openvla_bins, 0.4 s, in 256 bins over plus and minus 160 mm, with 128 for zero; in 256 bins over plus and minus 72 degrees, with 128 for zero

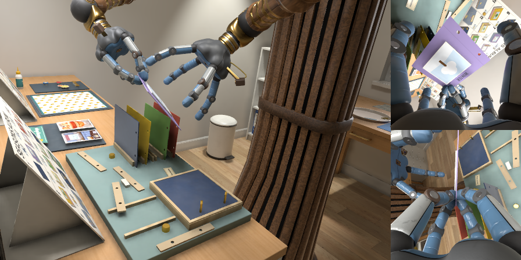R -166 -160 923, 64 77 -9, -51 50 70, 1, tips 0 -9 179, 11 1 178, 0 11 178, -10 0 178. L -52 -115 865, -75 67 4, 30 39 -87, 195, tips 0 110 179, 110 0 179, 0 -110 179, -110 0 179. Base. Camera 531, 10 -92 -38

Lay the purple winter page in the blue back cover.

130 132 123 130 132 125 0 128 128 127 128 128 128 128 128 128 128 128 128 123 126 138 128 128 128 255 128 128 128 128 128 128 128 128 128 128 128 128 128 128 128
